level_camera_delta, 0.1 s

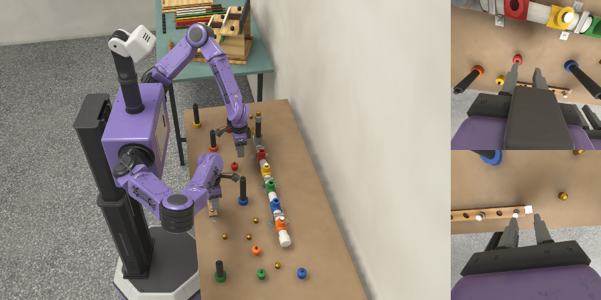R -94 1248 1018, 0 100 -1, 24 -1 -97, 34. L 14 1215 1264, 1 100 0, 13 0 -99, 34. Base. Camera 2146, -3 69 72, 100 4 0

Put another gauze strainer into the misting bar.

R489518525501496500500 L435501525500500501500 B500500500
